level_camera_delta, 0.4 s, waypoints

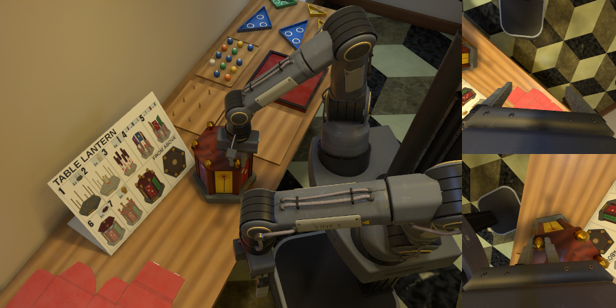R 19 982 735, 0 100 -1, -99 1 12, 23. L 50 864 368, 0 100 0, 20 0 -98, 110. Base. Camera 1987, 0 79 61, 100 0 0

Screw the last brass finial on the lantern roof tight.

R500502500500413500515 L500500500500500500500 B500500500
